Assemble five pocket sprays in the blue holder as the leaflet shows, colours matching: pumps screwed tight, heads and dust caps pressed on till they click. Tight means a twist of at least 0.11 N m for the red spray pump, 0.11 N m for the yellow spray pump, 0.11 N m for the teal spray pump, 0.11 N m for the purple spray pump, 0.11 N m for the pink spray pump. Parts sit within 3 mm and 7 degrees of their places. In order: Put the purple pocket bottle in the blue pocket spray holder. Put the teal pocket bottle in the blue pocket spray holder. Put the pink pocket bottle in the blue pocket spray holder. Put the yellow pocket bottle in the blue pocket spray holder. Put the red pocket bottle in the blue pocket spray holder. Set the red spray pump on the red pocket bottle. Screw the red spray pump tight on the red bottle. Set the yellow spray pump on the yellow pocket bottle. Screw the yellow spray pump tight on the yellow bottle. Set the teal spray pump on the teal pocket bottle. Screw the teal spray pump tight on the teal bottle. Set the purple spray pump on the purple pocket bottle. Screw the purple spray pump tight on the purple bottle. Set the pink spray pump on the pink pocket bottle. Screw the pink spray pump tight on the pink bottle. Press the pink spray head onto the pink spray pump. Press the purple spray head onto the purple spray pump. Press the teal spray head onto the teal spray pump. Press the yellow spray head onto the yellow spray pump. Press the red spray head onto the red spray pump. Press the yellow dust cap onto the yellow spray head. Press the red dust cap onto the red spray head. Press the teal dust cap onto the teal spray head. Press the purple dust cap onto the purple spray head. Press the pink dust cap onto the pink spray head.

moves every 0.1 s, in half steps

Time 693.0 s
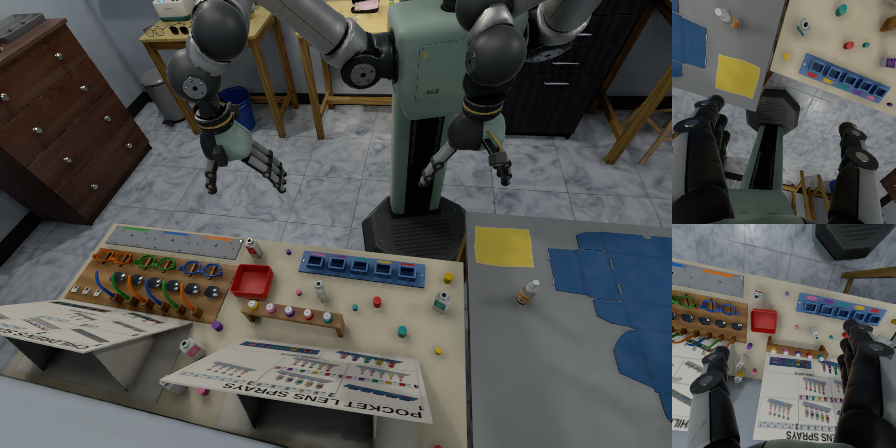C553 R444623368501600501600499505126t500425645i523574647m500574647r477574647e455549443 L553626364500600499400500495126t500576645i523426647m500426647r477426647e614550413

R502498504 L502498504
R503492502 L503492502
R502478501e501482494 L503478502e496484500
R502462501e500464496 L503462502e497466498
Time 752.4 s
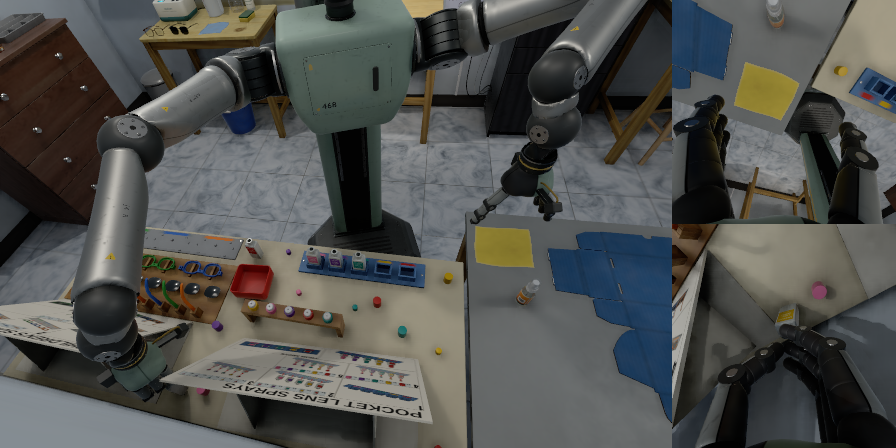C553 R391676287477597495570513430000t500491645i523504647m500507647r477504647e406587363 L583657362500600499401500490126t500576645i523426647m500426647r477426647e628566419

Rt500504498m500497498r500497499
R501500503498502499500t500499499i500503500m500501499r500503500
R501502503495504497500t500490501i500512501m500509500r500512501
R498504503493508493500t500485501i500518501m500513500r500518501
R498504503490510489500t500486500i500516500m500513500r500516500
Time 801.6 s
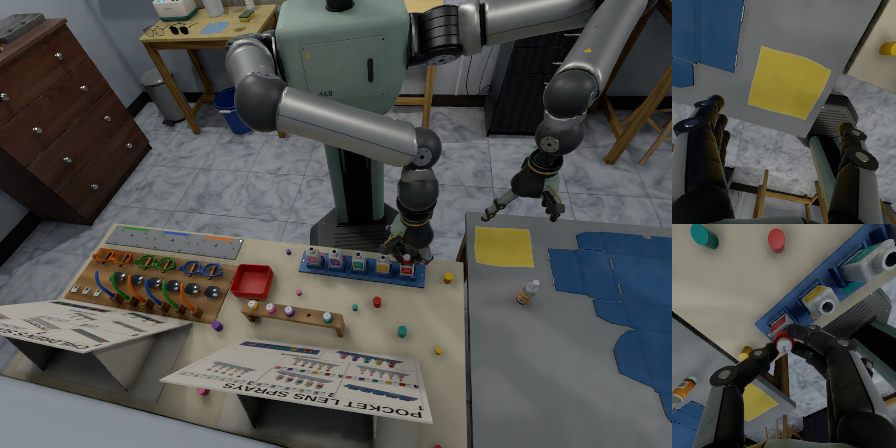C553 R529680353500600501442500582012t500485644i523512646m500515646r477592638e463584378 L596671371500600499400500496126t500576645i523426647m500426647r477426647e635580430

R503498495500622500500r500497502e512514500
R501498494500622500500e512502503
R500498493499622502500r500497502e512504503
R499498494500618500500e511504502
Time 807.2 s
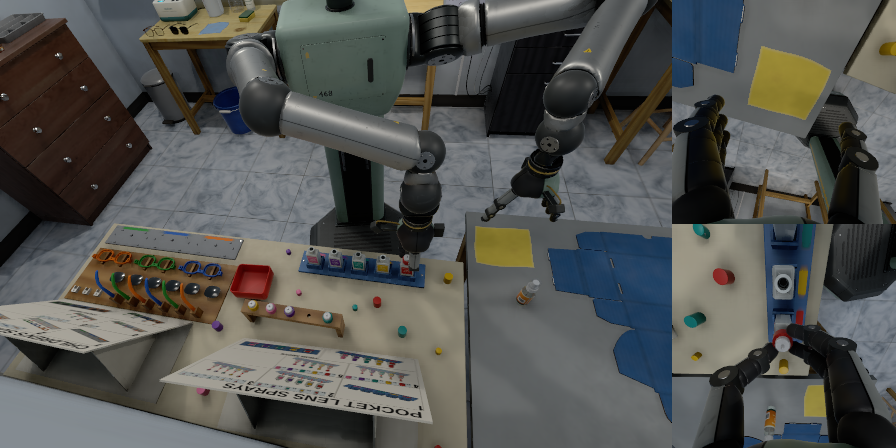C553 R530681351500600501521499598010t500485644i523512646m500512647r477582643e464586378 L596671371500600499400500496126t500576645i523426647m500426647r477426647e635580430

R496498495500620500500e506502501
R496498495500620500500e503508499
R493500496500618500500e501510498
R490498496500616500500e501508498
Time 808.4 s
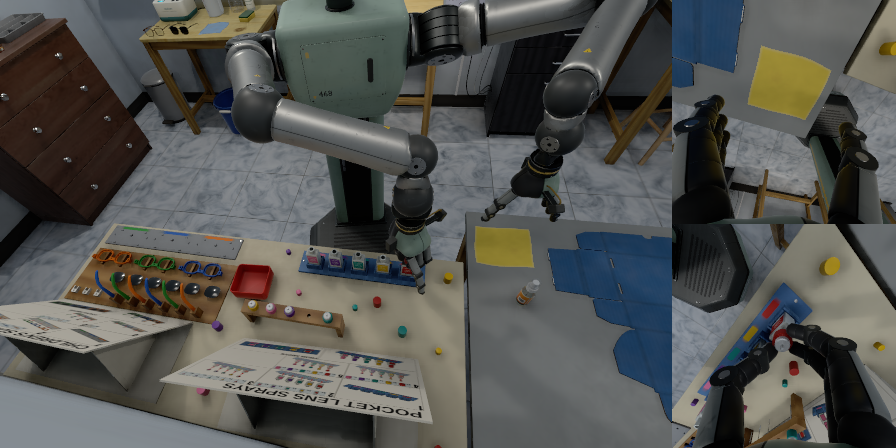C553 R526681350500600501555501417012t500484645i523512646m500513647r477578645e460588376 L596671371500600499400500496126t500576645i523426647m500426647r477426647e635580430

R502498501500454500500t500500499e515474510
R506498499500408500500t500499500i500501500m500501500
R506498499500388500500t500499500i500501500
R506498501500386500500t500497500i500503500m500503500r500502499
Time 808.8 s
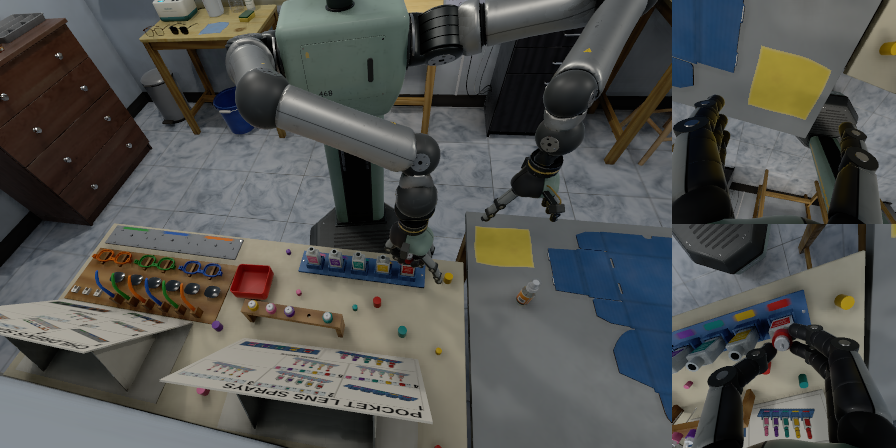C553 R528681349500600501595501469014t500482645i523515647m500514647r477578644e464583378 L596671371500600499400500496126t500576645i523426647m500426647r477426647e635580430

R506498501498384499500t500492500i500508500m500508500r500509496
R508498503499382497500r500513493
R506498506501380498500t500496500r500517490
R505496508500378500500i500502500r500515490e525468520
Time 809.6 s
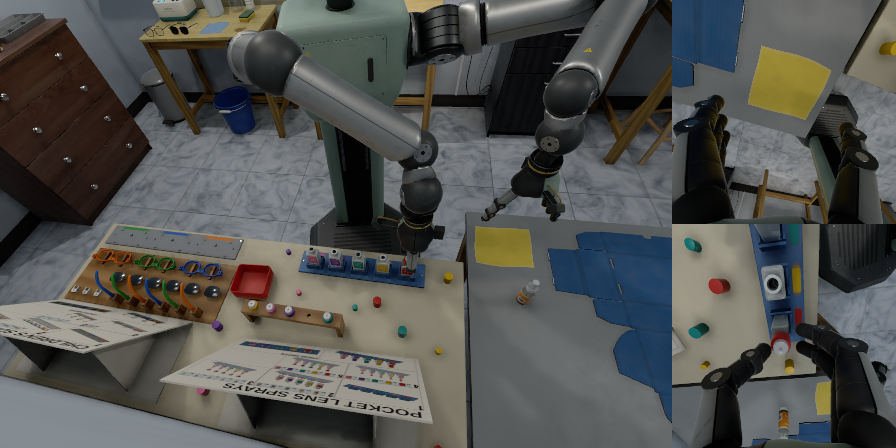C553 R530681351500600500514500599028t500476645i523522647m500522647r477602630e470571384 L596671371500600499400500496126t500576645i523426647m500426647r477426647e635580430

R496498510500388500500r500501499e500502500
R495498508500386500500e500500500
R495498508500386500500e502494504
R492498509500384500500e502492504
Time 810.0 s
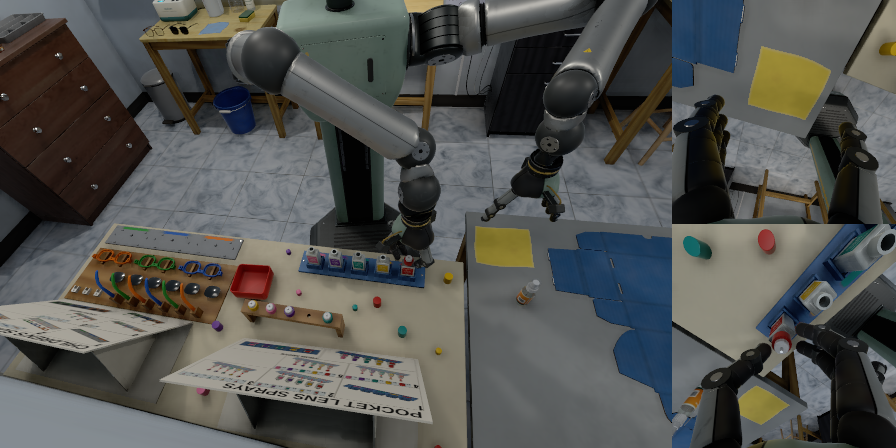C553 R529681353500600500435499576028t500476645i523522647m500522647r477601631e470570385 L596671371500600499400500496126t500576645i523426647m500426647r477426647e635580430

R492498509500386500500r500502498e505488508
R490498505500386500500e503490507
R491498504500386500500e505488508
R490498501501386498500e502492504
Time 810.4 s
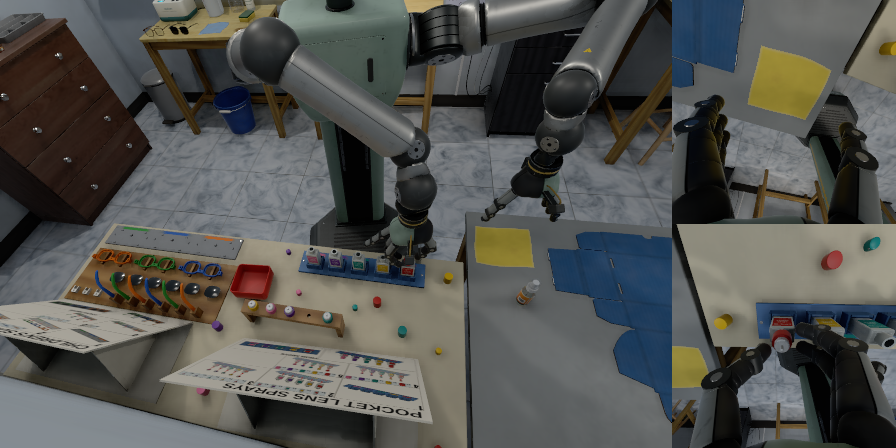C553 R528681354499600501400499500028t500476645i523522647m500522647r477601631e470567386 L596670371500600499400500496126t500576645i523426647m500426647r477426647e635580430

R489498498500384500500t500502500i500497500m500496499r500502498e502494504
R490498496500386500500t500504500i500495500m500494499e501498503
R494498499501402498500t500504500m500494500e502500501
R496498500500442500500t500504500i500495500m500495500r500502498
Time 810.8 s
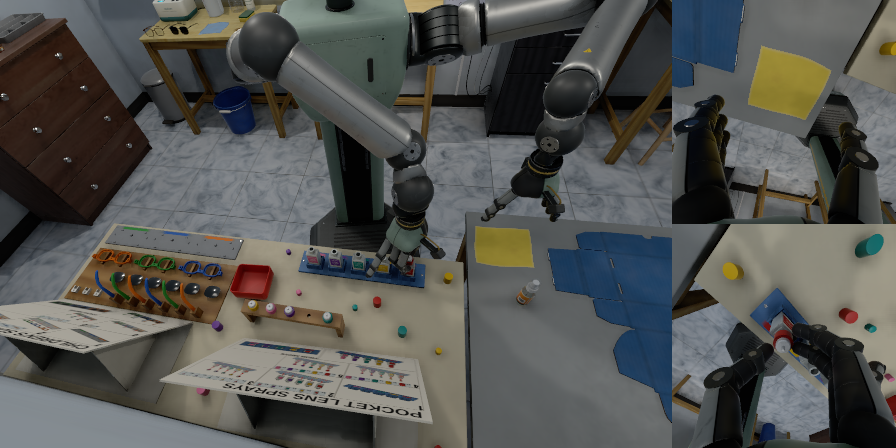C553 R526681353500600501428501431020t500479645i523518647m500517647r477601631e470566387 L596671371500600499400500496126t500576645i523426647m500426647r477426647e635580430

Rt500504500i500495500m500495500
Rt500504500i500495500m500495500
Rt500504500i500495500m500495500
R499498502499508497500t500499500i500495500m500500499e492512490
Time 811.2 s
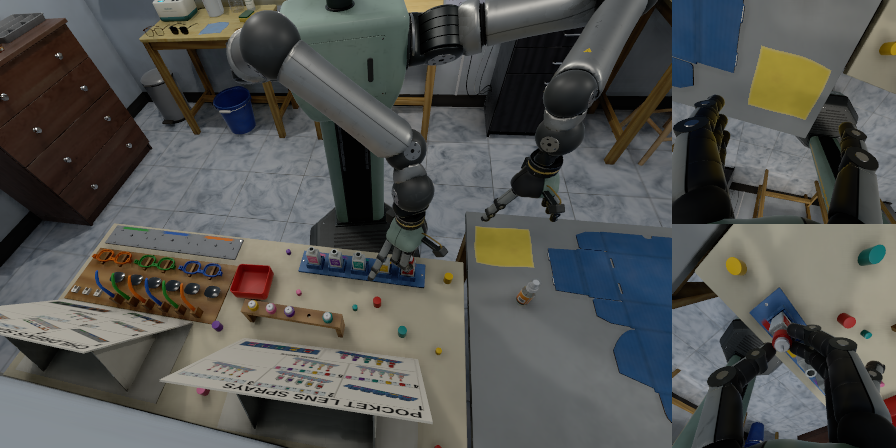C553 R526681353499600501429500429014t500482645i523512647m500514647r477600631e470565387 L596671371500600499400500496126t500576645i523426647m500426647r477426647e635580430

R502500504499548497500i500495500e472544469
R501500506500592500500t500503499i500499499m500496499e466572456
R501500506502614501500t500507498i500498499m500494499r500501499
R502500504502616501500t500510497i500498498m500491498r500497502
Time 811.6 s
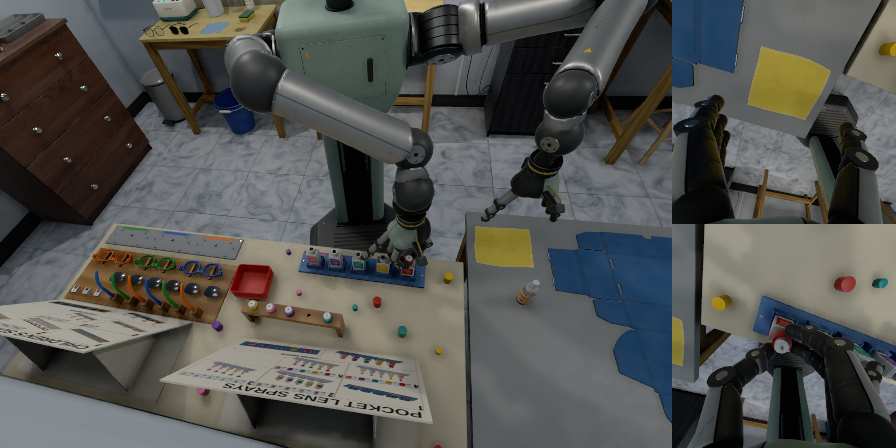C553 R527681353500600501401500489014t500482645i523510646m500513647r477600632e464576380 L595671371500600499400500496126t500576645i523426647m500426647r477426647e635580430

R507498504499616502500t500510497i500496498r500494505
R508498503499616502500r500493505
R506498499500616500500t500508497r500495503e506530494
R504500498500618500500m500491496r500496502
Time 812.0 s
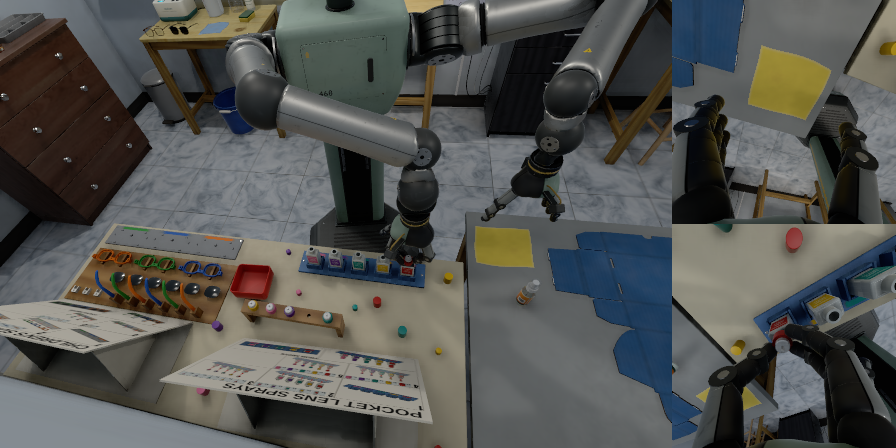C553 R529681353500600501428499569012t500483645i523510646m500513647r477591639e463583378 L596671371500600499400500496126t500576645i523426647m500426647r477426647e635580430

R502500497500616500500r500494504e510516499
R503498495500614500500r500493504e512504503
R501498494500618500500e512502503
R499498494500616500500e509506501
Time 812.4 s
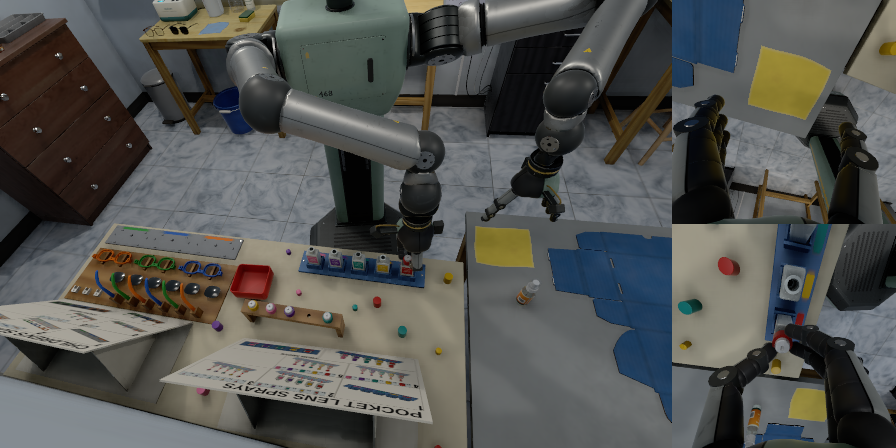C553 R530681351500600501506499600012t500483645i523510646m500513647r477584643e464585378 L596671371500600499400500496126t500576645i523426647m500426647r477426647e635580430

R497498493500616500500m500491497r500496502e509506501
R496500495500618500500r500496502e506502501
R493498496499616502500
R492498497499616502500e501510498
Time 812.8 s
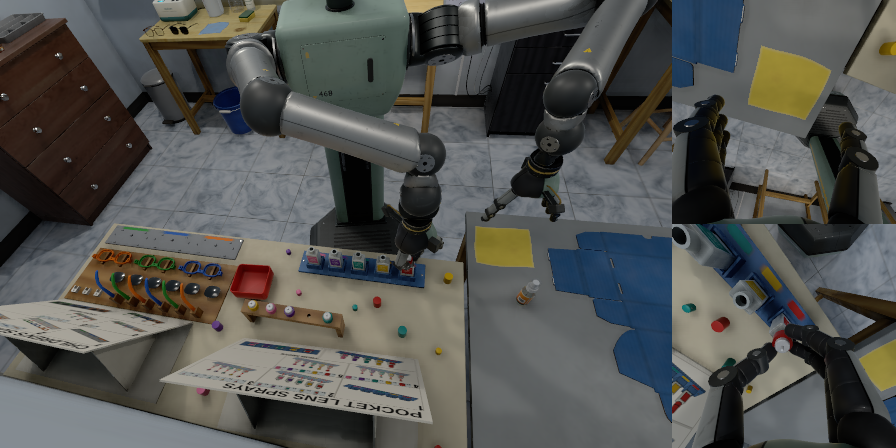C553 R530681350500600501580500560012t500483645i523510646m500513647r477580644e465586378 L596671371500600499400500496126t500576645i523426647m500426647r477426647e635580430

R490500496500616500500r500498501e498502499
R489498498500616500500e497504498
R490498501500616500500e497506498
R491498504500608500500t500506498i500497499m500493498e497506498
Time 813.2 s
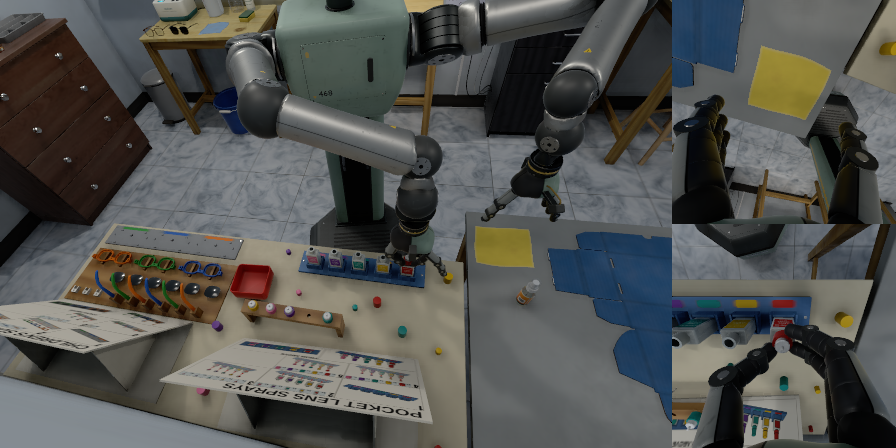C553 R528681349500600501597500477012t500483645i523510646m500513647r477579645e463587377 L596671371500600499400500496126t500576645i523426647m500426647r477426647e635580430

R493498503500564500500t500502499i500499499m500498499e498504499
R499498502498512499500t500499500i500501500m500501500r500501500e507488504
R502498501498454499500
R505498503500408500500t500499500i500501500
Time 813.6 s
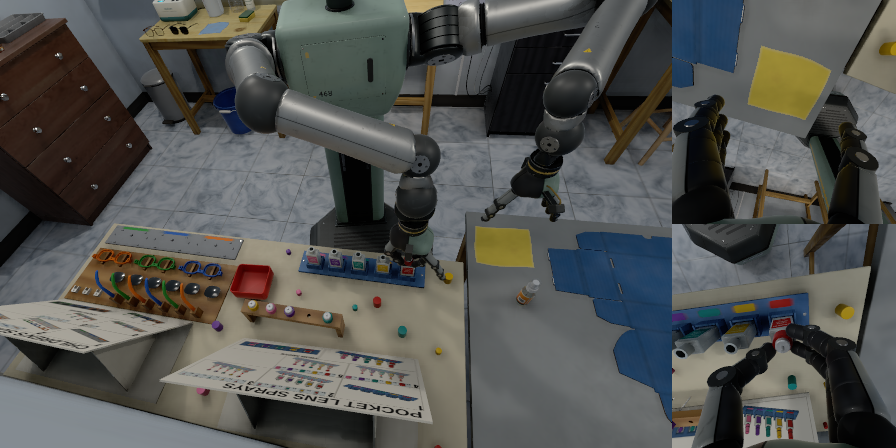C553 R528681349500600500597500474015t500482645i523511646m500515647r477580645e463584378 L596671371500600499400500496126t500576645i523426647m500426647r477426647e635580430

R507498504500388500500t500499500i500501500m500501500
R507496504500382500500t500497500i500503500m500503500
R506498506500380500500t500494500i500508500m500507500r500507496e520468517
R505498508500380500500i500508500m500505500r500515491e519466519
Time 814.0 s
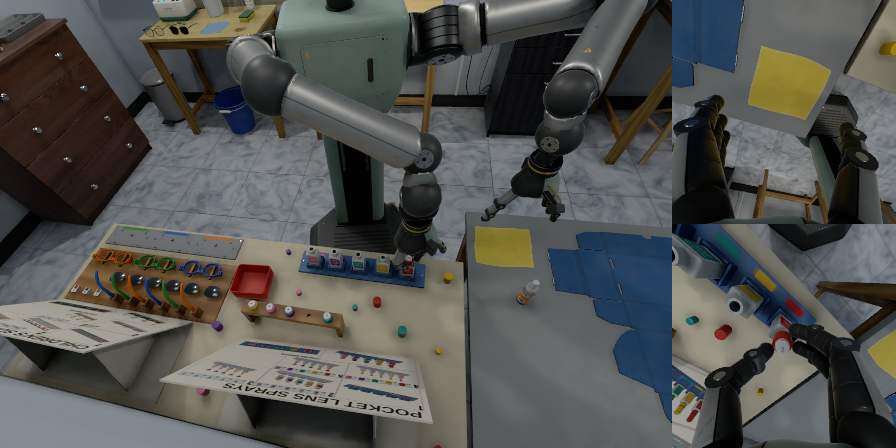C553 R530681350500600501576500565023t500478645i523517646m500519647r477583643e467578381 L596671371500600499400500496126t500576645i523426647m500426647r477426647e635580430

R503498511500380500500t500497500r500516490e521466520
R501498510501386498500t500501500r500514490e519470519
R500498507501428498500t500501500r500509492
R498498503498476499500r500505496
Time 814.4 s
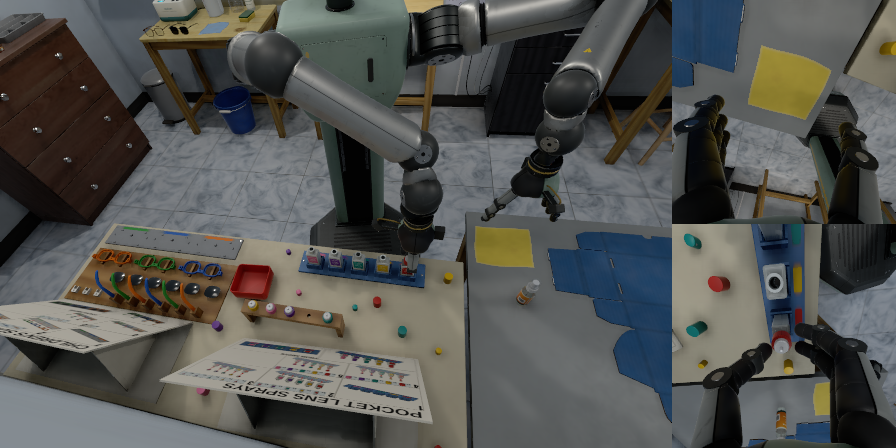C553 R530681351500600501520499598026t500477645i523521646m500521647r477599633e470572384 L596671372500600499400500496126t500576645i523426647m500426647r477426647e635580430

Rr500504496
hold
Rt500502500i500499500m500498499
R499498502500502500500t500502499m500497499
Rt500508498i500494499m500493498r500502498e500512496
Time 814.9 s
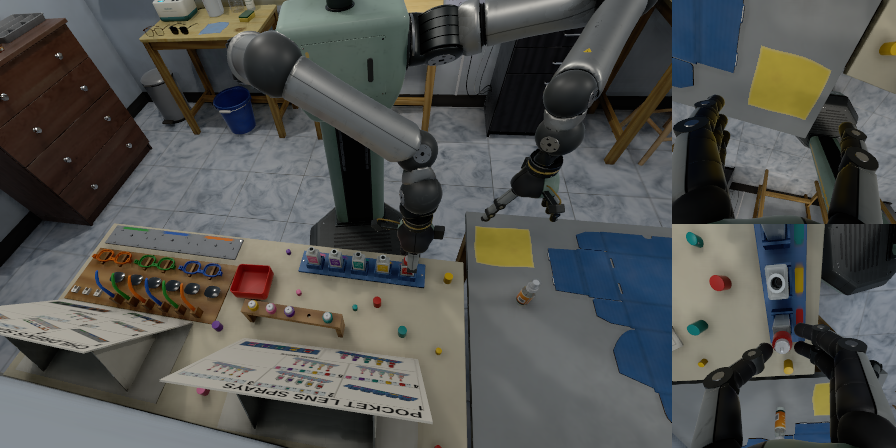C553 R530681351500600500520500598024t500478645i523520646m500519646r477598633e470572384 L596671371500600499400500496126t500576645i523426647m500426647r477426647e635580430

R499498502500502500500t500503500i500498500m500497500r500504496
R497498501t500503501i500496501m500496501
Rt500503501i500497501m500497501
Rt500504500i500496500m500495500
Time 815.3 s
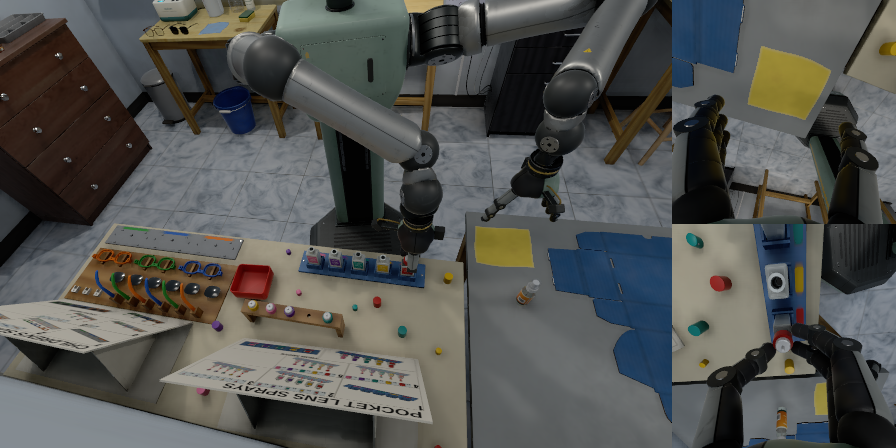C553 R530681351500600500521500598016t500482645i523516647m500515647r477598633e470573384 L596671371500600499400500496126t500576645i523426647m500426647r477426647e635580430

Rt500499500i500494500m500499500
Rt500499500i500494500
Ri500495500m500500499
Rt500502499i500498499m500497499
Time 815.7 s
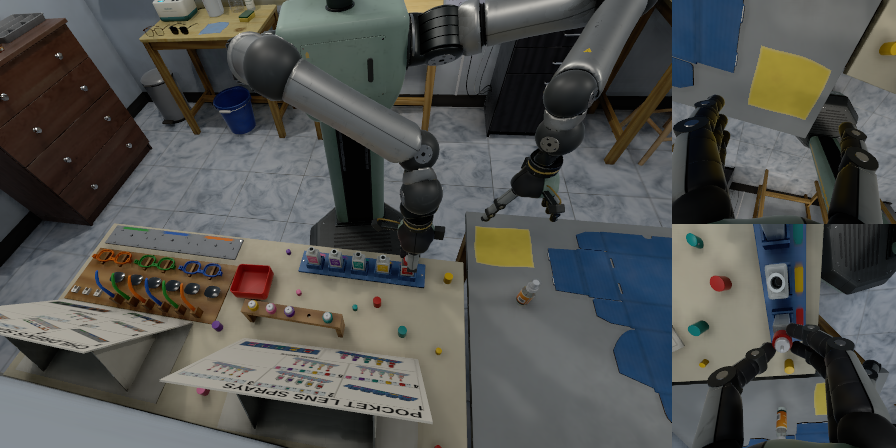C553 R530681351500600500521500598016t500481645i523511647m500515647r477598633e470573384 L596671371500600499400500496126t500576645i523426647m500426647r477426647e635580430

Rt500515494i500490495m500488495r500503497
Rt500526487i500482490m500479491r500501500
Rt500532482i500476487m500475488r500497502
R499498502500506500500t500525487i500480490m500480491r500494504
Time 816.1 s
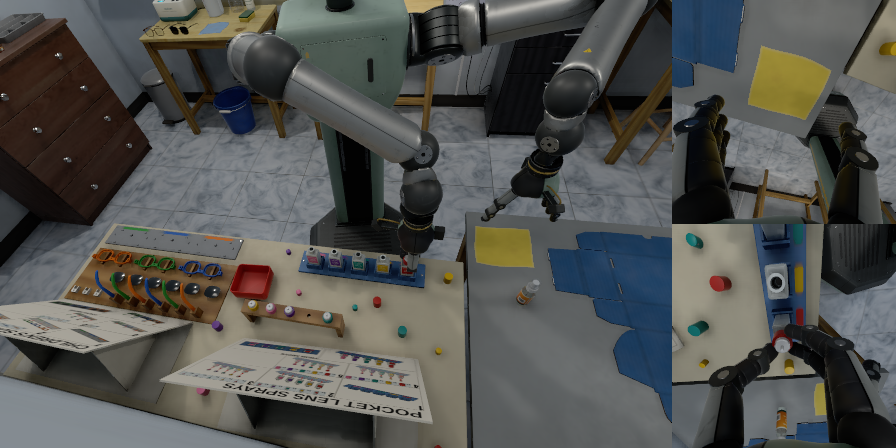C553 R530681351500600500521500598009t500485644i523509646m500512646r477597634e470573384 L596671371500600499400500496126t500576645i523426647m500426647r477426647e635580430

R498498499500538500500t500520490i500483492m500484493r500494505e492530486
R495498497500572500500r500493504
R493498493500588500500t500521490i500482492m500482492r500493504
R493498496500592500500r500494504
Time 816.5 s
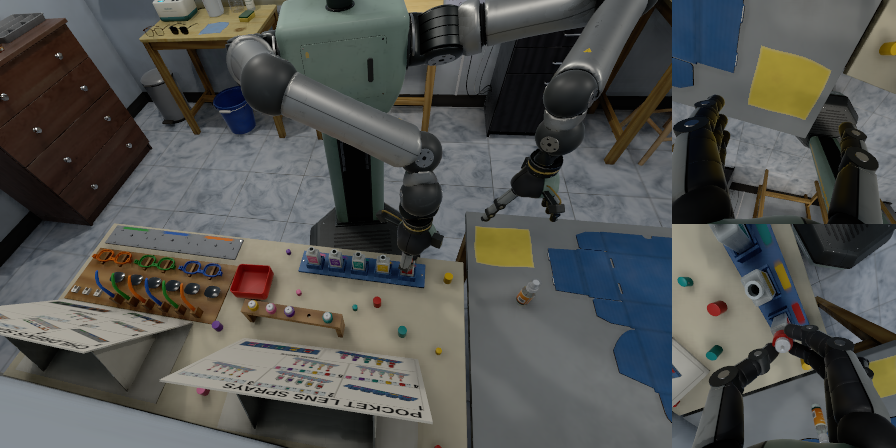C553 R530681350500600501561499579009t500485644i523510646m500512646r477588640e467579380 L596671371500600499400500496126t500576645i523426647m500426647r477426647e635580430

R494498499500594500500t500524488i500480490m500479491r500493504
R492498497500586500500t500527485i500477488m500477489
R494498499500554500500t500528484i500476487m500476488r500497501
Rr500497501
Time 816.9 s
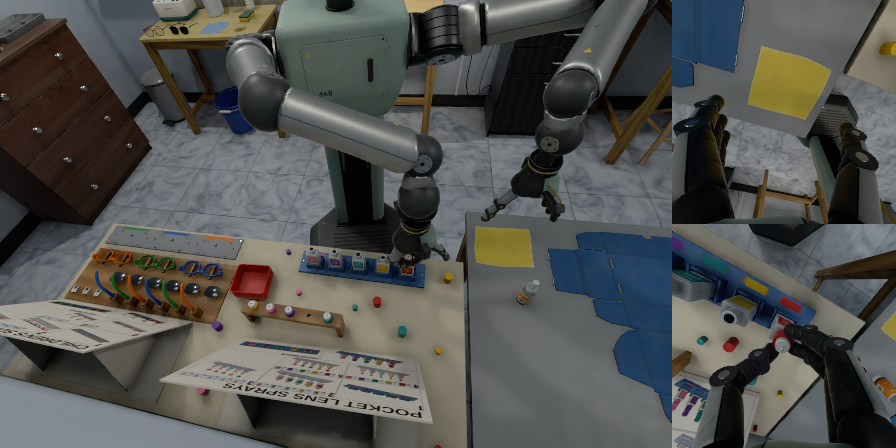C553 R529681349500600501595499532009t500485644i523509646m500512646r477581644e464584378 L596671371500600499400500496126t500576645i523426647m500426647r477426647e635580430

R498498503499502502500t500526486i500478489m500478490r500497501
Rt500524488i500480490m500480491r500496502
R497498501500504500500
R496498500500530500500
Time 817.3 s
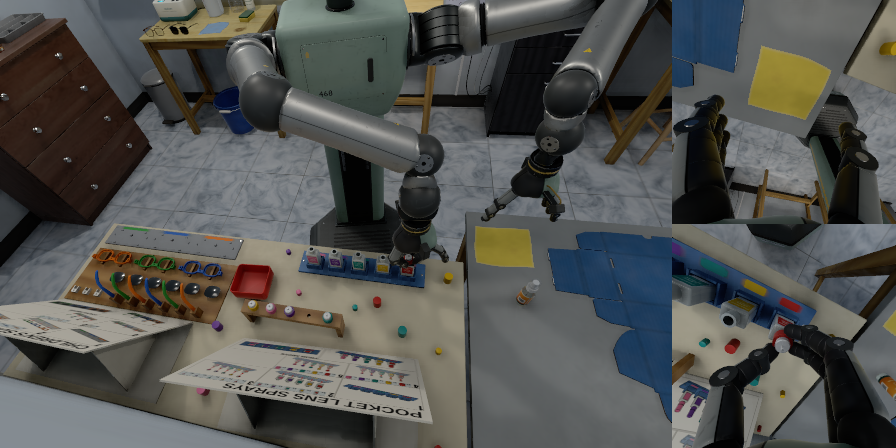C553 R529681349500600501595500530009t500485644i523509646m500512646r477578645e465584378 L596671371500600499400500496126t500576645i523426647m500426647r477426647e635580430

R494498501500556500500e499512497
R494498501500546500500
Rt500525487i500479489m500478490
Rt500528484i500477487m500476488
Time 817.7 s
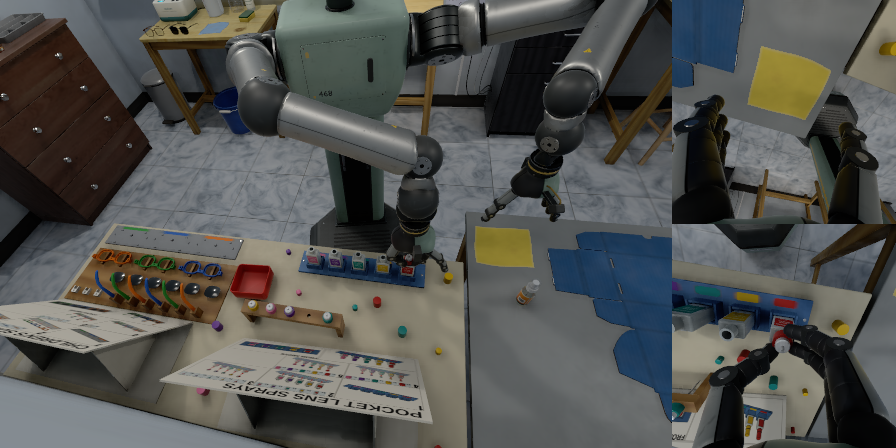C553 R529681349500600501600500502009t500485644i523509646m500512646r477577646e464586377 L596671371500600499400500496126t500576645i523426647m500426647r477426647e635580430

hold
R496498502498504499500
R496498502500532500500i500478488e503496502
R493498503499558502500
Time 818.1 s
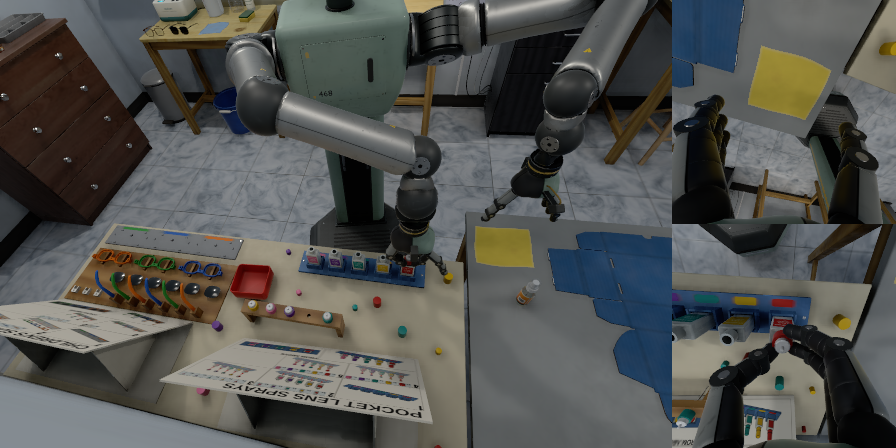C553 R528681349500600501599500487009t500485644i523508645m500512646r477577646e463585377 L595671371500600499400500496126t500576645i523426647m500426647r477426647e635580430

R493498503499546502500
R496498502500520500500
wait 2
Rt500523488i500482491m500480491
Rt500509496i500493497m500492497
Rt500499500i500501500m500500501
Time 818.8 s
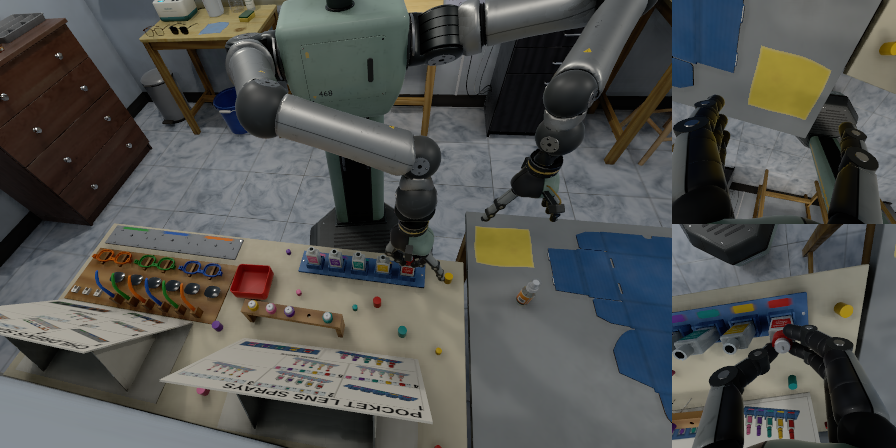C553 R528681349500600501596500473010t500485644i523508645m500512646r477577646e463586377 L596671371500600499400500496126t500576645i523426647m500426647r477426647e635580430

Rm500501500
Ri500501500
Rt500500499m500500499
Rt500498500i500502500m500502500
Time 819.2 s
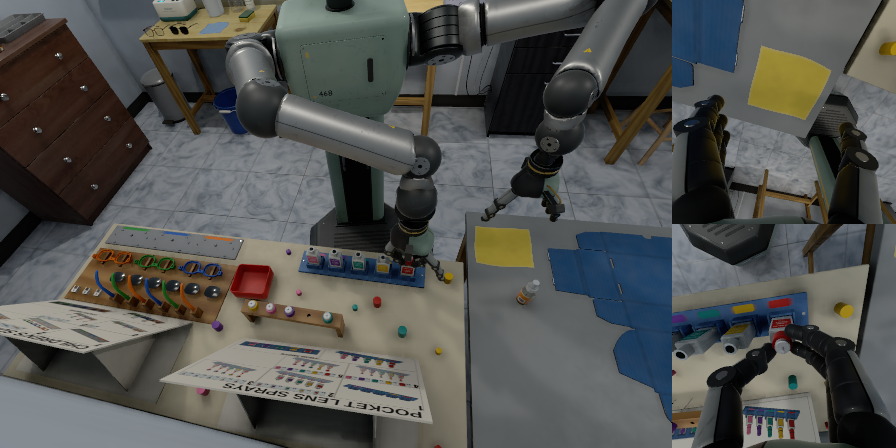C553 R528681349500600501596500473015t500482644i523510646m500515646r477577646e463586377 L596671371500600499400500496126t500576645i523426647m500426647r477426647e635580430

Rt500494500i500509500m500507500r500507496
Rt500492500i500513500m500508499r500514492
Ri500512501m500506500r500517490
Rt500497500i500505501m500502500r500513492
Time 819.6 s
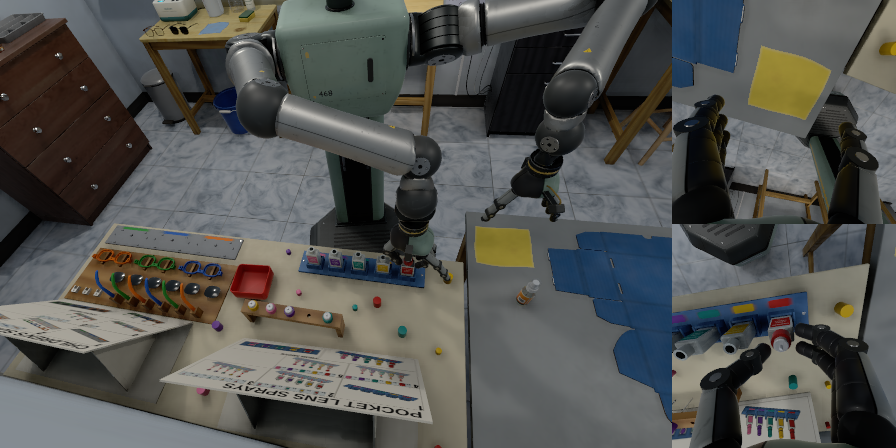C553 R528681349500600501596500472029t500475644i523522646m500522646r477591638e463586377 L596671371500600499400500496126t500576645i523426647m500426647r477426647e635580430

Rt500501501r500511492
Rr500509493
hold
Rt500501500
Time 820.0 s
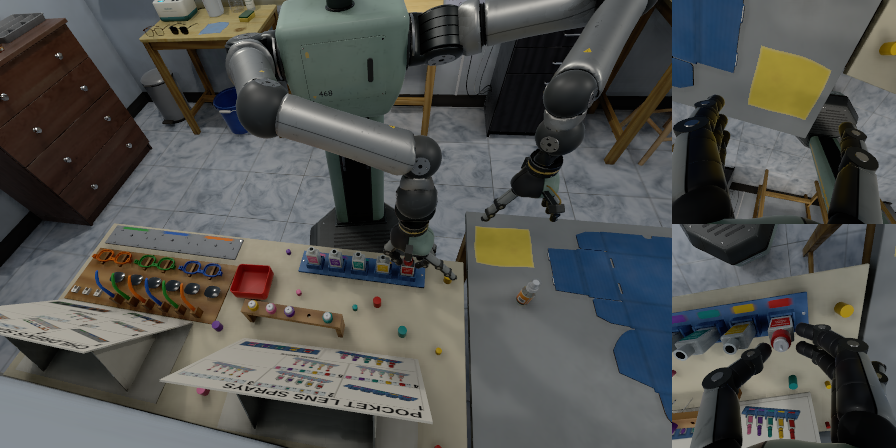C553 R528681349500600501596500472028t500476645i523522647m500522646r477601630e463586377 L596671371500600499400500496126t500576645i523426647m500426647r477426647e635580430

R498496503t500499500i500501500m500501500
R496484502500496500500t500499500r500501499
R494468501500492500500e503474507
R476446497500484500500e488442511
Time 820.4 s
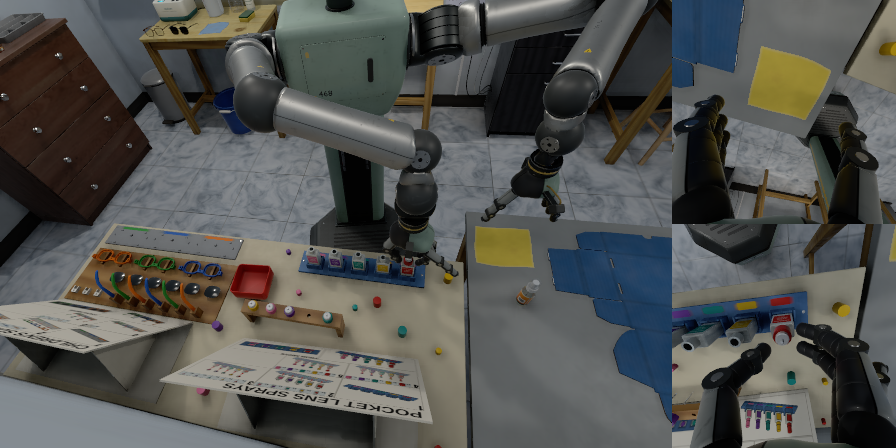C553 R527677349500600501597500477029t500476645i523523647m500522646r477602629e463584378 L596671371500600499400500496126t500576645i523426647m500426647r477426647e635580430

R451432491500472500500e465430511
R424438486500464500500e439442507
R407456482500458500500e427456504
R398472479500452500500e424466504
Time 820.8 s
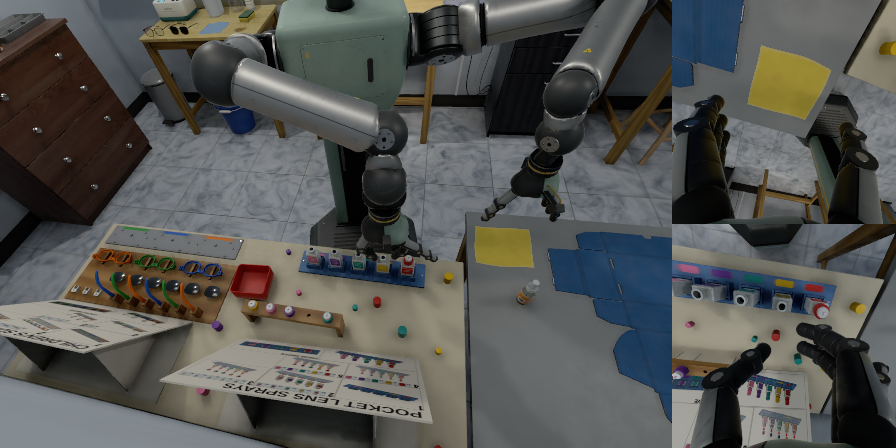C553 R513666345500600500600500501029t500476645i523523647m500523646r477602629e450570379 L596671372500600499400500496126t500576645i523426647m500426647r477426647e635580430

R398484479500450500500
R398494479500448500500
R398498479500446500500
R395504479502444501500
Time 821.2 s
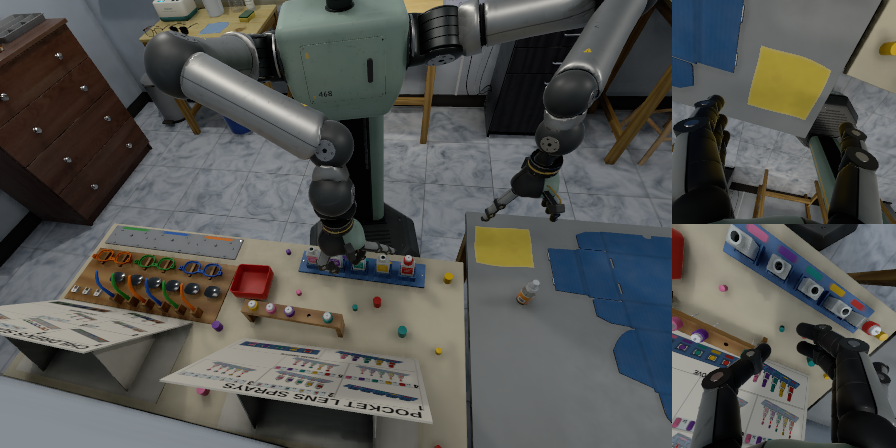C553 R489664339500600500590499544029t500476645i523523647m500523646r477602629e433565381 L596671371500600499400500496126t500576645i523426647m500426647r477426647e635580430

R396506478500444500500
R396510478500446500500
R396512478499448502500e444504510
R395516479499452502500e437522506
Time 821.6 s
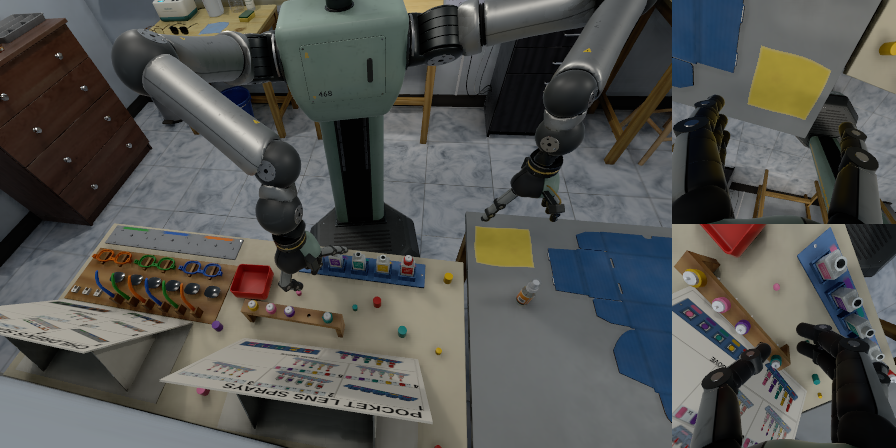C553 R466667334500600501565500576029t500476645i523523647m500523646r477602629e419564384 L596671371500600499400500496126t500576645i523426647m500426647r477426647e635580430

R395520479500456500500e437534503
R398522479500462500500e443534504
R399524480499466502500e449532506
R416520483499478502500e459532505
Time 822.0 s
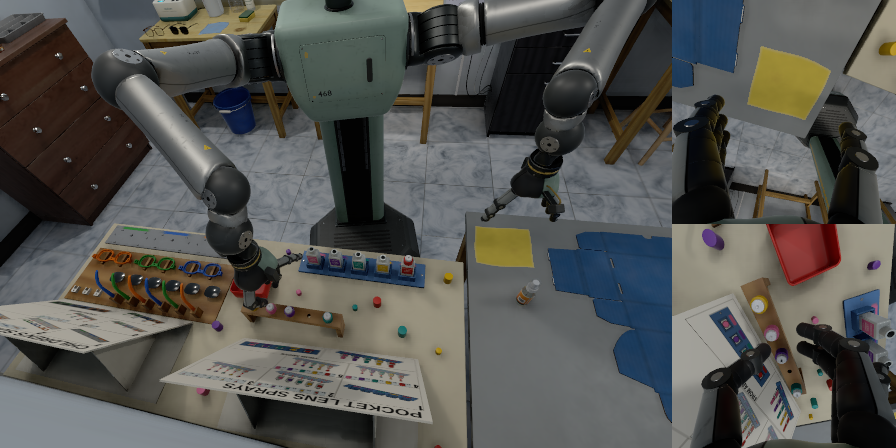C553 R445672329500600501543499590029t500476645i523523647m500523646r477602629e405571385 L595671371500600499400500496126t500576645i523426647m500426647r477426647e635580430

R433520486
R453516492500498500500
R472510496
R488504500
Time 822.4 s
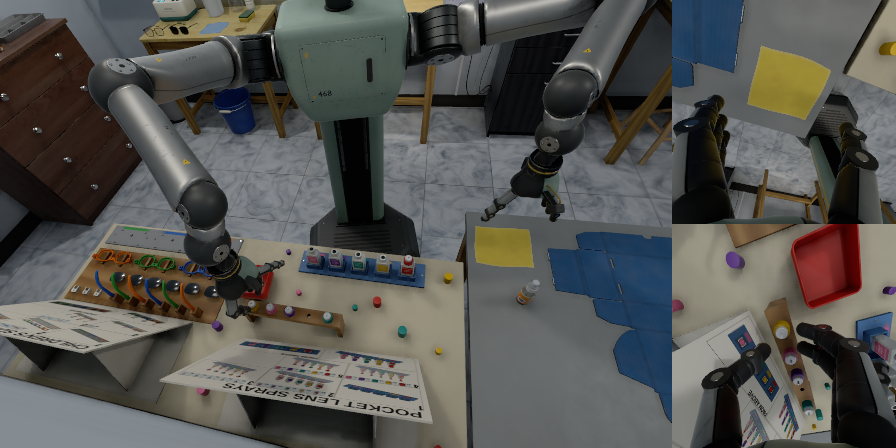C553 R436675327500600501541499591029t500476645i523523647m500523646r477602629e400575386 L595671371500600499400500496126t500576645i523426647m500426647r477426647e635580430

hold
R499498502
hold
R499500502
R499512502
R499524502
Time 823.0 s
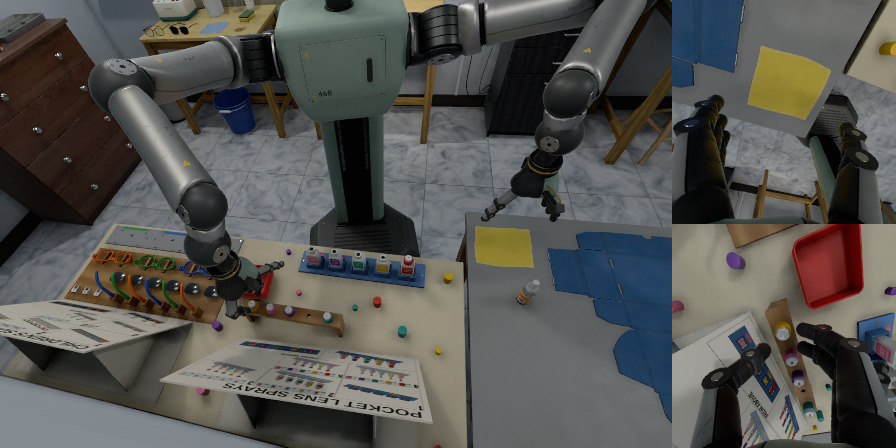C553 R436676327500600501541499591029t500476645i523523647m500523646r477602629e400575386 L595671371500600499400500496126t500576645i523426647m500426647r477426647e635580430

R499528502e498528492
R499524502e496534491
R499518502
R499510502
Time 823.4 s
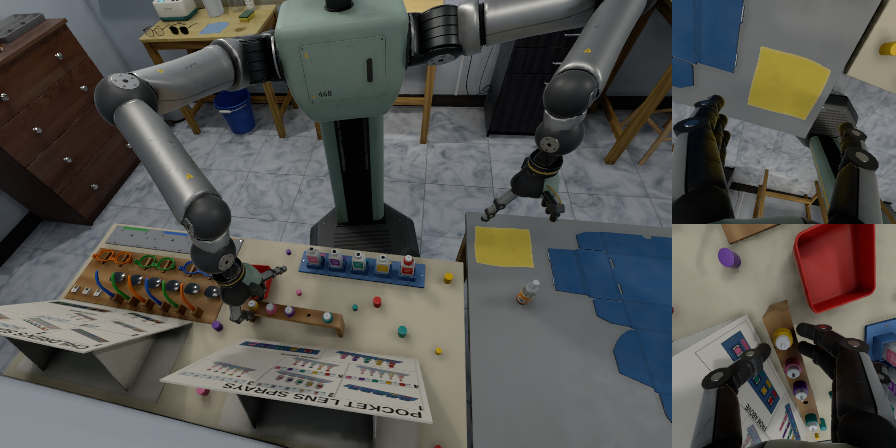C553 R436682327500600501541499591029t500476645i523523647m500523646r477602629e399581385 L595671371500600499400500496126t500576645i523426647m500426647r477426647e635580430

hold
hold
Rt500502500i500499500m500499500
Rt500505500i500495500m500496500
Rt500505500
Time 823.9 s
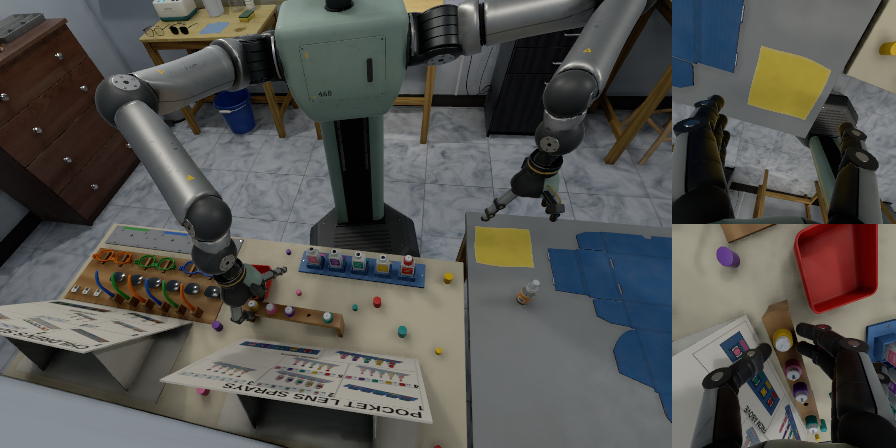C553 R436682327500600501541499591027t500477645i523522647m500521646r477602629e399581385 L595671371500600499400500496126t500576645i523426647m500426647r477426647e635580430

Rt500505500i500495500m500496500
Rt500505500i500495500m500496500
Rt500505500i500495500m500496500
Rt500505500i500495500m500496500
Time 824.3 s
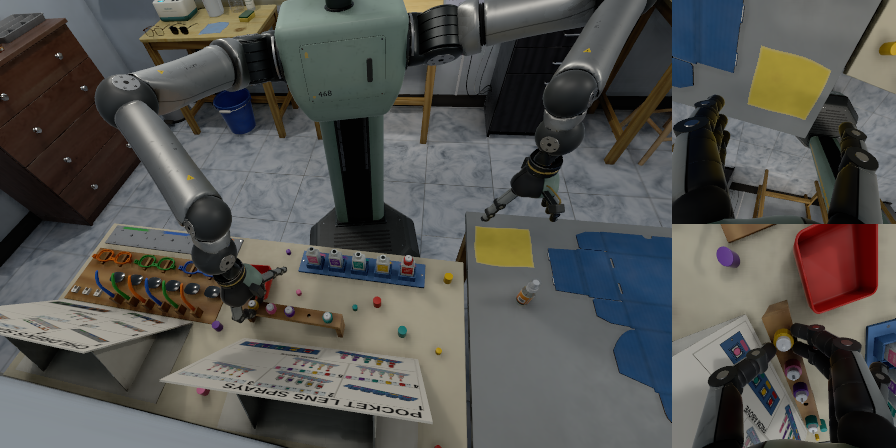C553 R436682327500600501541499591016t500483645i523515647m500517646r477602629e399581385 L595671371500600499400500496126t500576645i523426647m500426647r477426647e635580430

Rt500505500i500495500m500496500
Rt500500499i500499500m500495500
Rt500503498i500498499m500498499r500499501
Rt500507497i500495498m500496498r500495504
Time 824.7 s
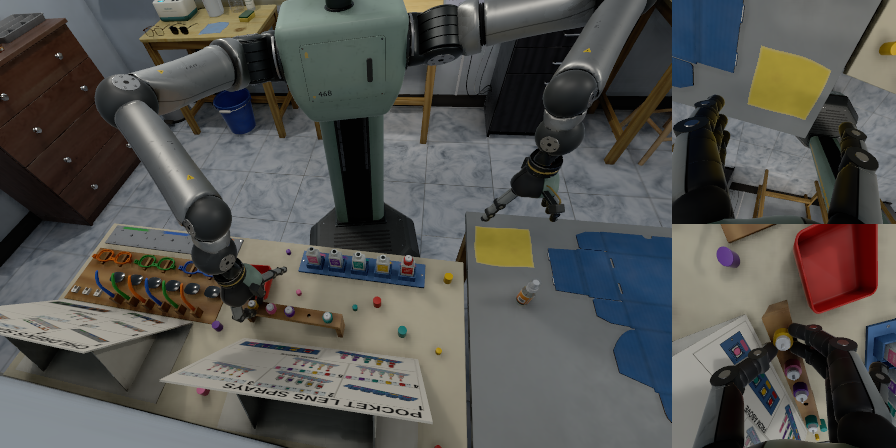C553 R436682327500600501541499591013t500483645i523514647m500514647r477602629e399581385 L595671371500600499400500496126t500576645i523426647m500426647r477426647e635580430

R499500502t500510496i500493497m500495497r500494505
Rm500495498r500494505
R498492503t500508497r500494505
R498480503r500494505
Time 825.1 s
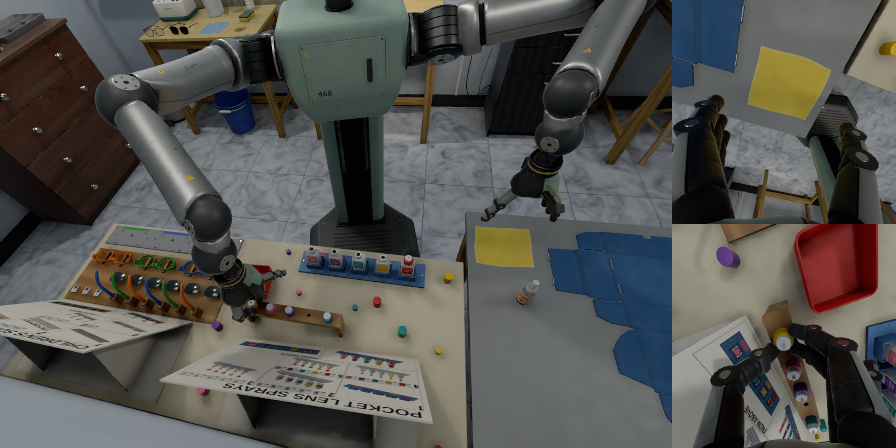C553 R436682327500600501541499591011t500486644i523513646m500514646r477596635e399581385 L595671371500600499400500496126t500576645i523426647m500426647r477426647e635580430

R499464502r500493505
R499452502r500493504
R499444502
R498442503r500494503
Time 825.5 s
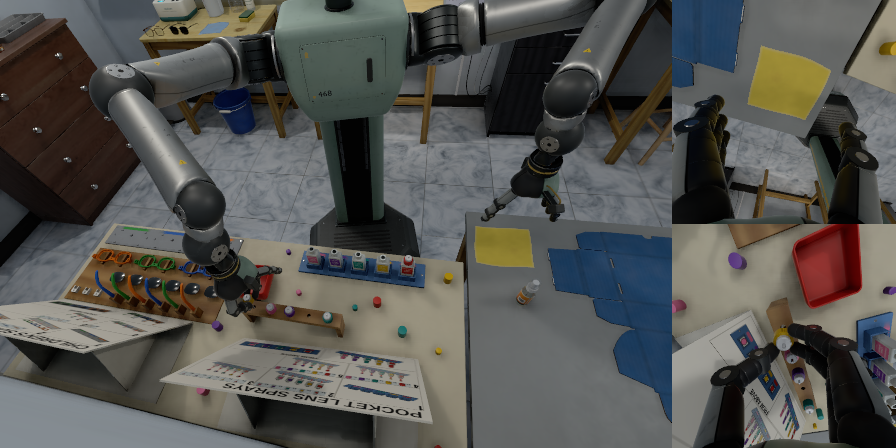C553 R436673327500600501541499591010t500486644i523513646m500514646r477587640e398576387 L595671371500600499400500496126t500576645i523426647m500426647r477426647e635580430

R501452503i500493497r500493504
R501464503
R499480502r500494503
hold
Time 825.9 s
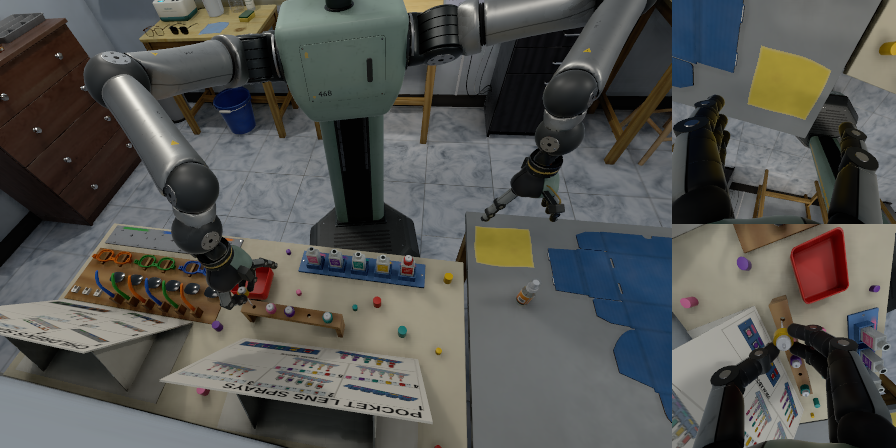C553 R436665327500600501541499591010t500486644i523513646m500514646r477581644e399573388 L595671371500600499400500496126t500576645i523426647m500426647r477426647e635580430

hold
hold
R507488507500492500500
R519478512500480500500
